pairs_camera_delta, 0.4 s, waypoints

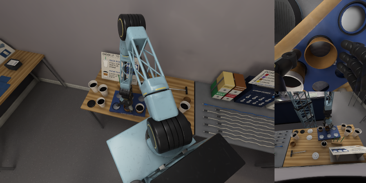R -91 137 1199, -2 51 86, -57 -71 41, 90, tips 0 -57 176, 30 55 178, 0 56 178, -30 55 178. Base. Camera 1176, 0 -54 -84

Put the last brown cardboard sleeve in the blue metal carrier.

position x=+14 y=-37 z=-55 rotation rx=-0.1 ry=+0.0 rz=+0.0 grip=-1 thumb thumb_x=+0 thumb_y=-1 thumb_z=+0 index index_x=+0 index_y=+0 index_z=+0 middle middle_x=+0 middle_y=-1 middle_z=+0 ring ring_x=+0 ring_y=+0 ring_z=+0 | base forward=+0 left=+0 turn_left=+0.0
